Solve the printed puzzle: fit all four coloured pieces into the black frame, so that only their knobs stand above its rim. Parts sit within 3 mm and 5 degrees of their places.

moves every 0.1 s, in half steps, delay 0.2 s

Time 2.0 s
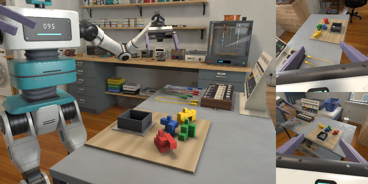C516 R415499416589544513507514401128e327538396 L529524514504556417400506498128e476534599

hold
B504500502
B516500507
B531500514
B544501519
B552501523
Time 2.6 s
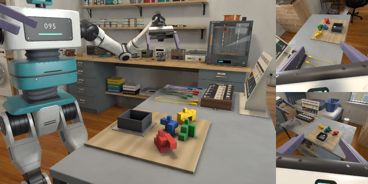C516 R419499414589543514509513401128e330538393 L532523514506555417400506497128e477534598

B556501525
L500500500 B556501526
B551501523
B541501519
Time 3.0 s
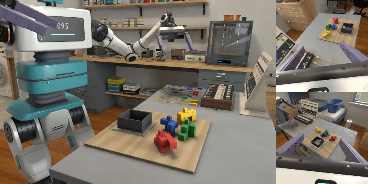C516 R444499400588544520516514402128e353538375 L548524508512556418401506490128e486534589

B528501513
B513501506
hold
hold
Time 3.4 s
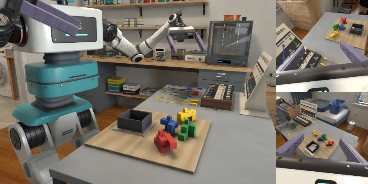C516 R461500392586544525521514403128e375538360 L560524505516556418401505485128e495534582

hold
hold
hold
L500500500
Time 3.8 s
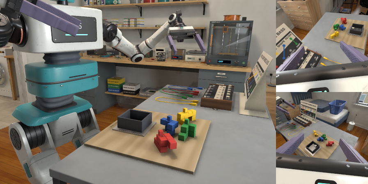C516 R461499392586544525521514403128e376538360 L560524506516556418401506485128e495534582

hold
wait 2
R517512505500500500460
R537526509500500500460
R561542513500500500460
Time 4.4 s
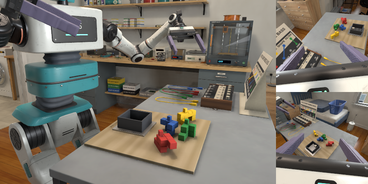C516 R461500392587544525521514403128e376538360 L560524506516556418401506485128e495534582

R578554517500500500460
R585560520500500500472
R587562520
R587562520e545540531
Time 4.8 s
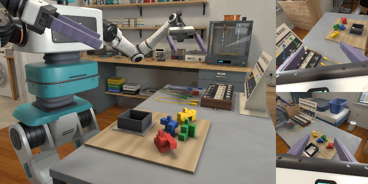C516 R476510396586544525521514403077e380543362 L560524506516556418401506485128e495534582

R587562520500504500500e547540534
R586562518497514502500e556532532
R585560517495524507500e569524532
R585558517495532509500
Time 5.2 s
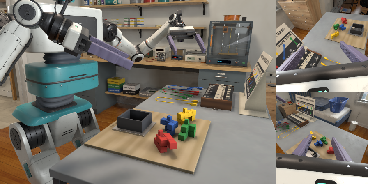C516 R495524400586545523519514403070e390551369 L560524506516556419401506485128e495534582

R583558518493536511500
R583560518492536512500
R583560518494536512500e587494546
R579558519494536512500e582452504
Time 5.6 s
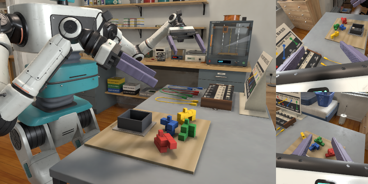C516 R514537404585552501495509401070e407555377 L560524506516556419401506485128e495534582

R575558517496534511500e582408471
R573564511497534512500e586400483
R569568509498534514500e586420518
R552560507499528511500e567448533
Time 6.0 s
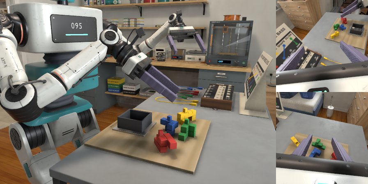C516 R531550409577559477469504405070e426545379 L560524506516556419401506485128e495534582

R531546504501520507500e542470528
R513526500e521484514
R503508500501502502500
R500500500
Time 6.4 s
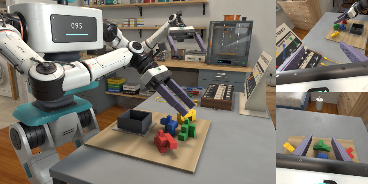C516 R541562410567564463452500412070e441533385 L560524506516556418401506485128e495534582

hold
R500502500500500500460
R500516500500500500460e500496497
R500532503502502499460e501492494
R500536500502502499460e501488492
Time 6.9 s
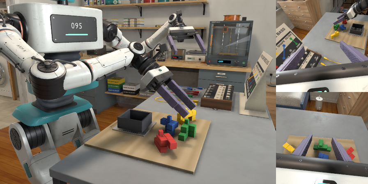C516 R541562410567564463452500413070e441532385 L560524506516556418401506485128e495534582

R500532500500500500500e501484492
R499520498e501488494
hold
R500500500
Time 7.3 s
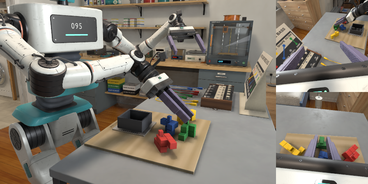C516 R541570410567564462451500413030e442529384 L560523506516556418401506485128e495534582

R501498502500500500474
hold
hold
hold
